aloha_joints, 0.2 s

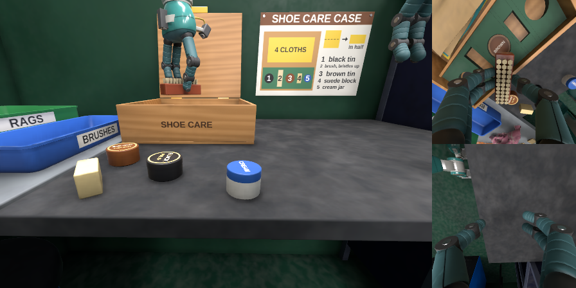R joints 140 96 -88 118 113 -96 53, 435 -293 180, 0 -1 -100, 100 -1 0, 63, tips 0 -41 145, 12 40 147, -12 40 147. L joints 126 46 -72 73 -83 99 -83, 600 76 136, 1 0 -100, -76 -65 -1, 23, tips 0 19 145, 12 -21 146, -12 -21 146. Torso joints 327. Base. Head 0 17. Camera 181 0 123, 96 0 -29, 0 -100 0
[2.192, 0.798, -1.251, 1.272, -1.448, 1.725, -1.455, 0.18, 0.000, 0.019, 0.145, 0.012, -0.021, 0.146, -0.012, -0.021, 0.146, 2.448, 1.670, -1.537, 2.052, 1.977, -1.674, 0.917, 0.50, 0.000, -0.041, 0.145, 0.012, 0.040, 0.147, -0.012, 0.040, 0.147, 0.327, 0.000, 0.000, 0.000, 0.000, 0.299]

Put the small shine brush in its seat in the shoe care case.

[2.200, 0.799, -1.264, 1.246, -1.445, 1.723, -1.333, 0.07, 0.000, 0.008, 0.141, 0.012, -0.012, 0.143, -0.012, -0.013, 0.144, 2.450, 1.670, -1.536, 2.051, 1.979, -1.676, 0.917, 0.50, 0.000, -0.041, 0.145, 0.012, 0.040, 0.147, -0.012, 0.040, 0.147, 0.327, 0.000, 0.000, 0.000, 0.002, 0.297]
